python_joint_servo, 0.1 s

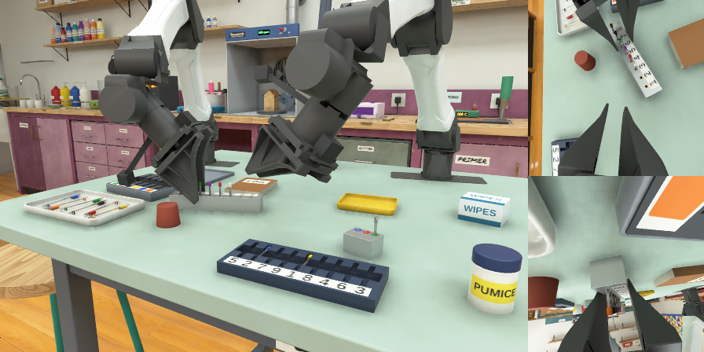R joints 14 29 94 51 46 -83, 431 -121 23, -10 69 -71, -99 -15 -1, 30. L joints 21 40 70 54 58 81, 470 8 86, 2 -58 -82, -82 45 -34, 21. Camera 997 200 205, -92 -32 -23, -32 95 -1
right.servo_j([0.236, 0.512, 1.647, 0.885, 0.799, -1.447])
right.gripper.move(0.030)
left.servo_j([0.363, 0.705, 1.225, 0.940, 1.009, 1.418])
left.gripper.move(0.021)

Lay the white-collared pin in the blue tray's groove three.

right.gripper.move(0.020)
left.servo_j([0.380, 0.691, 1.339, 0.875, 0.897, 1.638])
